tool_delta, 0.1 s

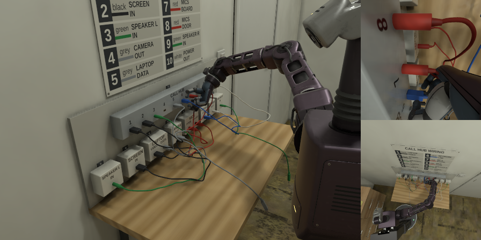R 5 356 1004, -94 12 -31, 17 98 -13, 14, tips 15 20 91, 14 59 91, 6 36 61, -8 34 53, -18 33 48. Base. Camera 1422, -2 40 92, 100 5 0

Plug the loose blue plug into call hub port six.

R485501483500500500501t500500499i500500500m500500500r500500505l500500501 B500500500
